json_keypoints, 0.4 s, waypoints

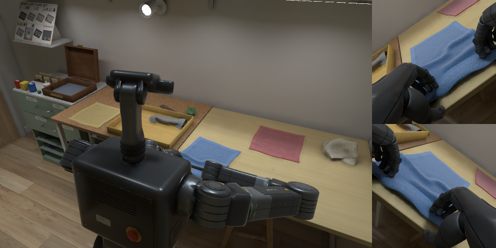R 413 -75 769, 9 19 -98, 98 16 12, 37, tips 15 21 124, 21 72 125, 4 73 125, -13 73 122, -27 74 109. L 421 72 772, 9 -19 -98, -98 15 -12, 36, tips 15 -22 124, 21 -72 125, 4 -73 125, -13 -73 122, -28 -75 109. Base. Camera -379 -358 1602, 76 36 -54, 43 -90 -1
{"right": {"points": [402.4, -97.4, 886.6, 385.3, -79.6, 765.8, 440.9, -70.8, 772.6], "thumb": [15.3, 20.9, 123.9], "index": [20.9, 72.3, 125.4], "middle": [3.9, 72.9, 125.5], "ring": [-12.7, 73.1, 121.7], "little": [-27.4, 74.5, 109.2]}, "left": {"points": [410.5, 94.8, 889.4, 394.0, 76.5, 768.6, 448.8, 68.0, 775.3], "thumb": [14.9, -21.5, 124.2], "index": [21.1, -72.2, 125.1], "middle": [4.2, -72.5, 125.3], "ring": [-12.6, -73.0, 121.8], "little": [-27.5, -74.9, 109.1]}, "base": [0.0, 0.0, 0.000]}

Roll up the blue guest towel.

{"right": {"points": [401.9, -97.7, 885.5, 388.1, -79.4, 764.8, 439.2, -71.2, 771.5], "thumb": [15.3, 24.9, 123.9], "index": [20.9, 67.3, 125.4], "middle": [3.9, 68.1, 125.5], "ring": [-12.7, 67.1, 121.7], "little": [-27.4, 69.5, 109.2]}, "left": {"points": [411.2, 94.2, 885.6, 397.0, 75.6, 765.2, 447.0, 67.9, 771.2], "thumb": [14.9, -26.5, 124.2], "index": [21.1, -68.2, 125.1], "middle": [4.2, -67.7, 125.3], "ring": [-12.6, -67.0, 121.8], "little": [-27.5, -69.9, 109.1]}}
